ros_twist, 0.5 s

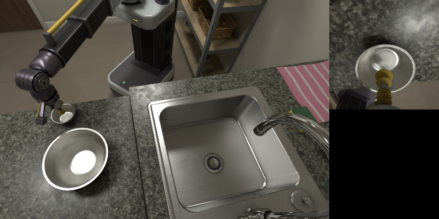R 807 255 50, 0 0 -100, 78 -63 0, 40. Camera 897 760 678, -45 -24 -86, -54 84 5

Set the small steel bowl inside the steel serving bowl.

twist: {linear: {x: 0.001, y: -0.004, z: -0.078}, angular: {x: 0.00, y: -0.02, z: -0.02}}
gripper: {position: 0.040}
